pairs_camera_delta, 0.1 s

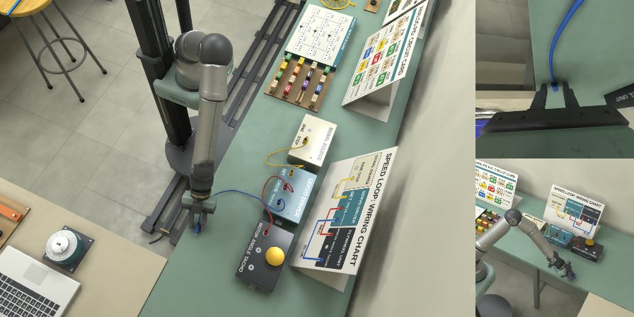R -140 233 1203, -13 91 40, 98 17 -8, 31. Camera 1198, 0 -45 -90

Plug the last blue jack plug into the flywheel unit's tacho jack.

position x=+0 y=+0 z=+0 grip=-31
